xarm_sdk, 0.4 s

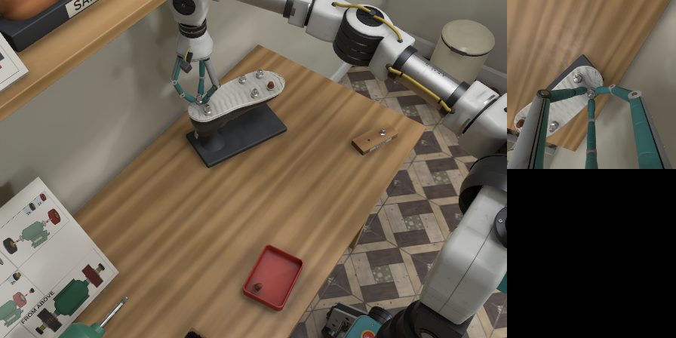R 737 -59 186, 0 0 -100, 100 1 0, 20, tips 0 -17 199, 14 8 200, -14 8 199. Base. Camera 113 537 1071, 35 -47 -81, -78 -63 3
arm.set_servo_cartesian([736.8, -59.5, 186.1, -179.9, 0.1, 90.7])
arm.set_gripper_position(98)
arm.move_thumb(0.0, -16.6, 199.3)
arm.move_index(14.1, 8.3, 199.8)
arm.move_middle(-14.4, 8.2, 199.5)
base.move(0.0, 0.0, 0.0)

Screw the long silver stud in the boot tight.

arm.set_servo_cartesian([736.7, -59.4, 186.0, -179.8, 0.2, 90.9])
arm.set_gripper_position(50)
arm.move_thumb(0.0, -11.6, 199.3)
arm.move_index(9.1, 5.3, 199.8)
arm.move_middle(-10.4, 6.3, 199.5)
